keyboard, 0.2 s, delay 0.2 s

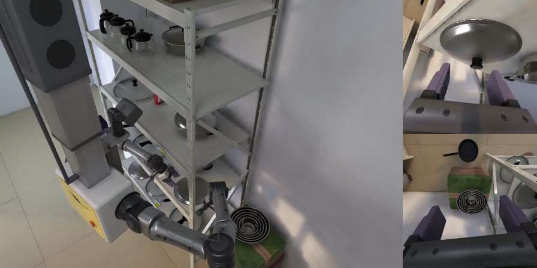R 83 1194 795, 0 100 0, -76 0 65, 94. L -143 1375 1141, 62 78 -11, 18 0 98, 64. Base. Camera 1484, 1 66 75, 100 -1 0

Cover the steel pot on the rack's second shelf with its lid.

L> d16 r1 w5 k1 l3
